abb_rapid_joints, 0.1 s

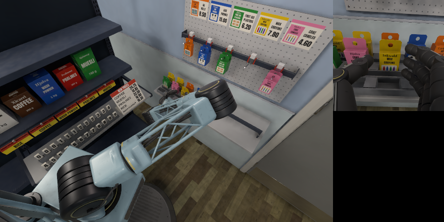R joints 42 77 46 125 1 -97 45, 773 -85 62, 92 -37 -13, -37 -93 0, 63, tips 0 -44 176, 30 42 178, 0 42 178, -30 42 178. Torso joints 544. Base. Camera 43 -285 835, 57 24 -78, 35 -94 -4
MoveAbsJ [41.7,77.1,45.8,125.4,0.5,-97.0,45.3], vmax, fine, tool0;
g_MoveTo 62.7;
Set_thumb [0.0,-44.0,175.8];
Set_index [30.3,41.7,178.1];
Set_middle [0.0,42.1,178.0];
Set_ring [-30.3,41.7,177.9];
Set_torso [544.4];
Set_base [0.0,0.0,0.0];

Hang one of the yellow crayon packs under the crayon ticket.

MoveAbsJ [41.7,77.5,45.3,124.9,0.2,-96.8,45.5], vmax, fine, tool0;
g_MoveTo 63.3;
Set_thumb [0.0,-43.7,175.9];
Set_index [30.3,41.6,178.2];
Set_middle [0.0,42.3,178.0];
Set_ring [-30.3,41.3,177.9];
